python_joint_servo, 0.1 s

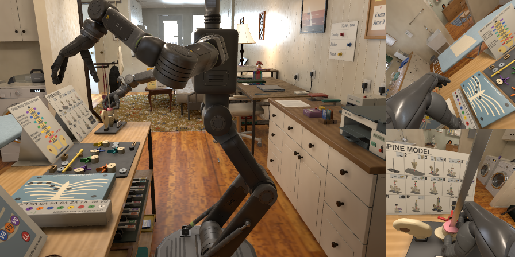R joints 46 59 -53 46 106 -37 -3, 534 -549 885, 18 42 -89, 92 -40 0, 26, tips 16 18 106, 17 76 108, 6 43 74, -10 41 64, -22 40 58. L joints 72 70 -45 113 71 -91 36, 422 350 1179, -1 2 -100, -100 0 1, 96, tips 15 12 123, 21 -106 124, 4 -106 125, -13 -107 122, -28 -104 102. Torso joints 367. Base. Camera 96 1377 1297, -3 -96 -27, -100 4 -2
right.servo_j([0.802, 1.026, -0.919, 0.809, 1.846, -0.647, -0.050])
right.gripper.move(0.026)
right.move_thumb(0.016, 0.018, 0.106)
right.move_index(0.017, 0.076, 0.108)
right.move_middle(0.006, 0.043, 0.074)
right.move_ring(-0.010, 0.041, 0.064)
right.move_little(-0.022, 0.040, 0.058)
left.servo_j([1.255, 1.213, -0.789, 1.967, 1.247, -1.580, 0.621])
left.gripper.move(0.096)
left.move_thumb(0.015, 0.012, 0.123)
left.move_index(0.021, -0.106, 0.124)
left.move_middle(0.004, -0.106, 0.125)
left.move_ring(-0.013, -0.107, 0.122)
left.move_little(-0.028, -0.104, 0.102)
torso.move(0.367)
base.move(0.000, 0.000, 0.000)

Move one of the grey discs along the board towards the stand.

right.servo_j([0.812, 1.049, -0.924, 0.845, 1.826, -0.657, -0.011])
right.move_ring(-0.010, 0.041, 0.066)
right.move_little(-0.021, 0.040, 0.058)
